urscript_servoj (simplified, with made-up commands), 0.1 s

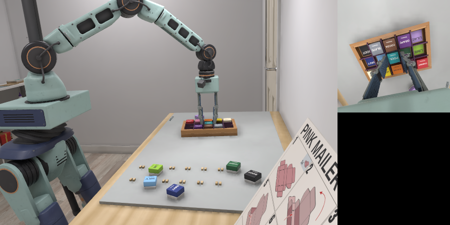R joints -34 58 -3 72 3 51 -67, 548 323 60, -1 -1 -100, -99 -12 1, 41. Torso joints 423. Base. Camera 703 -858 401, -26 94 -24, 97 25 -8
servoj([-0.5887, 1.0161, -0.0498, 1.2521, 0.0492, 0.8858, -1.1613])
rq_move(180)
set_torso([0.423])
set_base([0.000, 0.000, 0.0000])

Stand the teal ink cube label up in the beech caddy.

servoj([-0.5957, 1.0139, -0.0553, 1.2500, 0.0441, 0.8923, -1.1540])
rq_move(174)
